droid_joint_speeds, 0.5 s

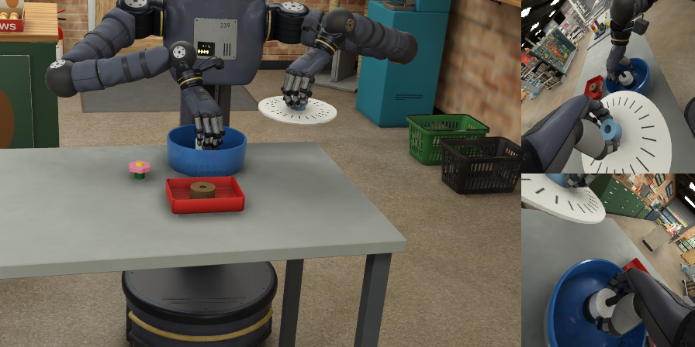R joints 63 35 -67 124 46 -83 50, 466 -42 60, 0 0 -100, 87 50 0, 49, tips 15 14 124, 21 78 125, 4 78 125, -12 72 122, -28 73 109. L joints 76 64 -60 122 96 -71 -3, 445 183 164, 0 0 -100, -50 87 0, 32, tips 15 -23 124, 20 -70 125, 4 -70 126, -12 -65 122, -28 -66 109. Torso joints 638. Base. Camera 2189 -208 692, -91 16 -38, 15 99 7

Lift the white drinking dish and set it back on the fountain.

[0.01, -0.01, 0.01, 0.00, 0.01, -0.01, 0.00, 0.28, -0.002, -0.047, 0.002, 0.001, 0.039, 0.001, -0.001, 0.035, 0.001, 0.000, 0.039, 0.000, 0.000, 0.041, -0.002, 0.00, 0.00, 0.00, 0.00, 0.00, 0.00, 0.00, 0.82, 0.000, 0.000, 0.000, 0.000, 0.000, 0.000, 0.000, 0.000, 0.000, 0.000, 0.000, 0.000, 0.000, 0.000, 0.000, 0.000, 0.000, 0.000, 0.000]
